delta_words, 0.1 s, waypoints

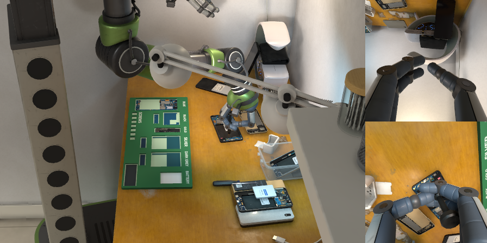R 160 1003 1356, -15 99 7, -95 -16 27, 0, tips 0 4 125, 12 -1 128, -12 4 128. L 99 752 1655, 77 64 -8, 8 4 100, 4, tips 0 11 146, 12 -10 147, -12 -10 147. Base. Camera 1054, 0 58 81, 100 0 0

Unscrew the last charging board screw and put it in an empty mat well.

R left 4 up 1 near 7 tipnear 1 cw 38t500514487i500486490m500489493 L left 1 open 1t500501501i500500500m500500500 B500500500
